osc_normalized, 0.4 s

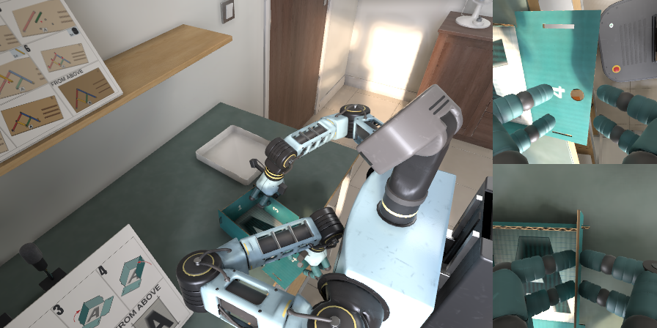R 407 -160 852, 20 4 -98, -24 -97 -9, 0, tips 19 -5 109, 19 12 109, -19 11 109, -19 -5 109. L 223 -36 818, 23 -6 -97, -94 25 -23, 40, tips 19 28 112, 19 -28 113, -19 -28 113, -19 28 112. Base. Camera 82 463 1658, 39 -63 -67, -86 -50 -3

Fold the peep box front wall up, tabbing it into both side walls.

[0.000, 0.000, 0.000, 0.000, 0.000, 0.000, 1.00, 0.000, 0.022, -0.022, 0.000, -0.047, -0.038, 0.000, -0.046, -0.032, 0.000, 0.039, -0.034, 0.000, -0.002, -0.002, 0.000, 0.000, 0.000, 0.28, 0.000, 0.000, 0.000, 0.000, 0.000, 0.000, 0.000, 0.000, 0.000, 0.000, 0.000, 0.000, 0.000, 0.000, 0.000]
